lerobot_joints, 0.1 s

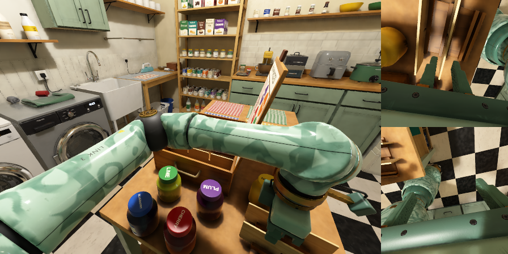R joints 18 127 12 125 164 -103 67, 349 -342 236, -5 0 -100, 0 -100 0, 110. L joints 104 3 -83 99 133 -121 40, 414 -54 108, 1 1 -100, -99 12 -1, 27. Torso joints 231. Base. Head 25 30. Camera 196 38 449, 79 37 -50, 42 -91 0
{"right_j1.pos": 18.3, "right_j2.pos": 126.7, "right_j3.pos": 12.5, "right_j4.pos": 125.0, "right_j5.pos": 163.8, "right_j6.pos": -102.9, "right_j7.pos": 66.8, "right_grip.pos": 100, "left_j1.pos": 104.2, "left_j2.pos": 3.5, "left_j3.pos": -82.7, "left_j4.pos": 99.1, "left_j5.pos": 133.5, "left_j6.pos": -120.7, "left_j7.pos": 40.0, "left_grip.pos": 24, "t1.pos": 230.6, "forward.pos": 0.0, "left.pos": 0.0, "turn_left.pos": 0.0, "pan.pos": 24.9, "tilt.pos": 29.9}

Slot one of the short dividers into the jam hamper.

{"right_j1.pos": 18.4, "right_j2.pos": 126.7, "right_j3.pos": 12.5, "right_j4.pos": 125.1, "right_j5.pos": 163.9, "right_j6.pos": -102.9, "right_j7.pos": 66.8, "right_grip.pos": 100, "left_j1.pos": 100.3, "left_j2.pos": 3.9, "left_j3.pos": -83.7, "left_j4.pos": 100.1, "left_j5.pos": 128.3, "left_j6.pos": -119.0, "left_j7.pos": 39.1, "left_grip.pos": 22, "t1.pos": 230.5, "forward.pos": 0.2, "left.pos": -0.1, "turn_left.pos": 0.0, "pan.pos": 24.9, "tilt.pos": 29.9}
